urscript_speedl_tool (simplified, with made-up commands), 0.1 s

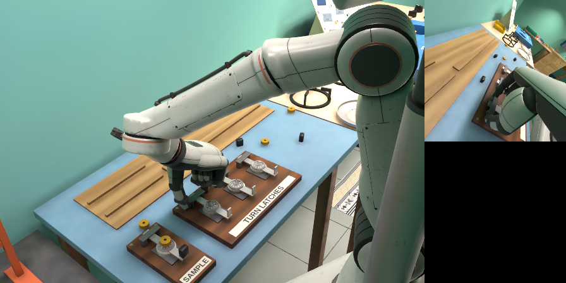R -70 695 776, 0 100 0, 64 0 77, 29, tips 20 32 176, 23 102 178, 9 64 89, -15 61 79, -31 60 72. Base. Camera 736, -2 57 82, 100 4 0

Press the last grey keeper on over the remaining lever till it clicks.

speedl(in_tool([0.000, 0.000, 0.000, 0.00, 0.00, 0.00]), a=5)
rq_move(197)
set_thumb([-0.008, -0.014, 0.002])
set_index([-0.001, 0.014, 0.003])
set_middle([0.000, 0.000, 0.000])
set_ring([0.000, 0.000, 0.000])
set_little([-0.020, 0.006, -0.006])
set_base([0.000, 0.000, 0.00])
